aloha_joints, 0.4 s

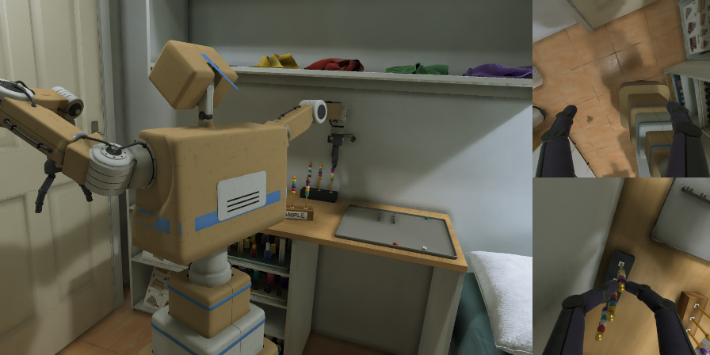R joints 6 117 -98 36 27 80 -12, 40 -819 173, 0 0 -100, -57 82 0, 9, tips 0 -13 145, 0 12 145. L joints 122 26 -106 97 -84 25 -110, 409 217 136, 0 0 -100, 0 -100 0, 126, tips 0 75 146, 0 -74 147. Torso joints 388. Base. Camera -703 688 521, 58 -77 -25, -79 -61 5
[2.125, 0.447, -1.844, 1.700, -1.464, 0.432, -1.926, 1.00, 0.000, 0.075, 0.146, 0.000, -0.074, 0.147, 0.109, 2.035, -1.711, 0.621, 0.467, 1.398, -0.214, 0.07, 0.000, -0.013, 0.145, 0.000, 0.012, 0.145, 0.388, 0.000, 0.000, 0.000]

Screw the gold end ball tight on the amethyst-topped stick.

[2.125, 0.446, -1.844, 1.700, -1.464, 0.432, -1.926, 1.00, 0.000, 0.075, 0.146, 0.000, -0.074, 0.147, 0.058, 2.076, -1.578, 0.708, 0.068, 1.369, 0.330, 0.00, 0.000, -0.006, 0.143, 0.000, 0.001, 0.141, 0.388, 0.000, 0.000, 0.000]
